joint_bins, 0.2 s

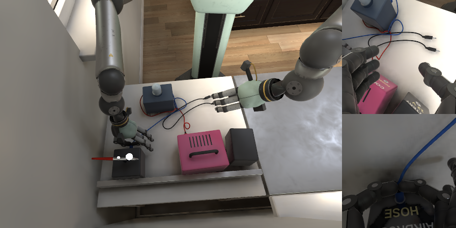R joints 98 29 -122 55 -54 19 24, 746 -303 793, 25 9 -96, -18 98 5, 0, tips 0 -10 128, 23 78 145, 0 6 130, -23 78 145. L joints 104 23 -103 69 -68 51 91, 588 31 954, -28 -57 -77, -63 72 -31, 60, tips 0 40 145, 23 -38 146, 0 -38 147, -23 -38 147. Torso joints 621. Base. Camera 939 -76 1470, -46 -12 -88, -15 99 -6

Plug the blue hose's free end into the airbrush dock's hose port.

128 128 128 128 128 128 128 10 128 110 136 128 140 121 128 152 141 128 141 120 121 149 141 154 142 101 133 122 128 128 128 128 128 128 128 128 128 128 128 128 128 128 128 128
